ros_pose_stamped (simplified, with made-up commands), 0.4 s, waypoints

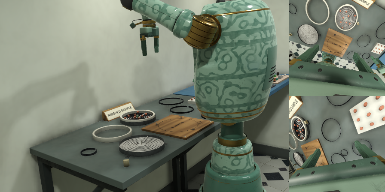R 299 -412 158, 32 29 -90, -26 -89 -38, 110. L 411 -34 389, 0 0 -100, 0 -100 0, 110. Base. Camera -381 1354 551, 51 -83 -23, -86 -51 -7
right_pose: {position: {x: 0.2994, y: -0.4122, z: 0.1578}, orientation: {x: -0.962, y: 0.160, z: -0.136, w: 0.174}}
right_gripper: {position: 0.1100}
left_pose: {position: {x: 0.4109, y: -0.0343, z: 0.3887}, orientation: {x: -1.000, y: 0.000, z: 0.001, w: 0.000}}
left_gripper: {position: 0.1100}
base: {forward: 0.0000, left: 0.0000, turn_left: 0.000}

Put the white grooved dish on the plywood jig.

right_pose: {position: {x: 0.2709, y: -0.4624, z: 0.1693}, orientation: {x: -0.995, y: -0.051, z: -0.067, w: 0.056}}
left_pose: {position: {x: 0.4107, y: -0.0342, z: 0.3884}, orientation: {x: -1.000, y: 0.000, z: 0.001, w: 0.000}}
base: {forward: -0.0001, left: 0.0001, turn_left: 0.000}
